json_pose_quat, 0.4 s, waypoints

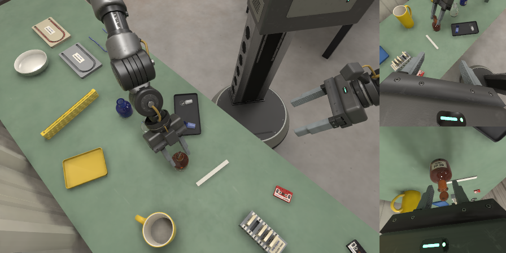R 491 -504 67, 48 30 -82, -52 85 0, 46. L 492 -204 233, -9 -70 -71, -92 32 -20, 85. Camera 719 -492 707, -45 5 -89, 14 99 -2
{"right": {"position": [0.491, -0.504, 0.067], "rotation": [0.286, -0.259, 0.919, 0.081], "gripper": 0.046}, "left": {"position": [0.492, -0.204, 0.233], "rotation": [0.246, 0.504, -0.775, 0.291], "gripper": 0.085}}

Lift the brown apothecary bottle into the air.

{"right": {"position": [0.492, -0.504, 0.067], "rotation": [0.289, -0.259, 0.918, 0.082], "gripper": 0.006}, "left": {"position": [0.491, -0.204, 0.233], "rotation": [0.242, 0.502, -0.778, 0.290]}}
